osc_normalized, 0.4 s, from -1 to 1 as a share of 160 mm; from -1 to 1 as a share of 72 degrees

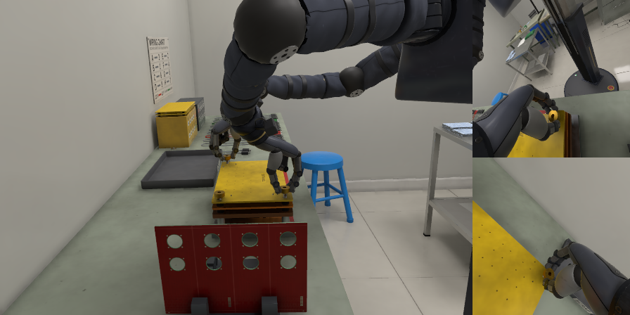R 589 160 120, 0 0 -100, 68 73 0, 18, tips 14 29 124, 23 60 125, 7 62 125, -11 43 56, -22 41 51. L 296 285 120, 0 0 -100, 39 92 0, 17, tips 15 -29 124, 24 -60 126, 6 -62 125, -10 -42 56, -22 -42 51. Base. Camera -167 980 448, 63 -72 -29, -76 -65 -5

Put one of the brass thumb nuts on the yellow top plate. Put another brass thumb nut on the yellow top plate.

[0.000, 0.004, -0.038, 0.000, 0.000, 0.000, 0.95, 0.004, 0.017, -0.006, 0.000, 0.000, 0.000, -0.003, -0.002, -0.007, 0.000, 0.000, 0.000, 0.000, 0.000, 0.000, -0.005, -0.002, -0.040, 0.000, 0.000, 0.000, 0.96, 0.000, 0.000, 0.000, 0.000, 0.000, 0.000, 0.000, 0.000, 0.000, 0.000, 0.000, 0.000, 0.000, 0.000, 0.000, 0.000, 0.000, 0.000]
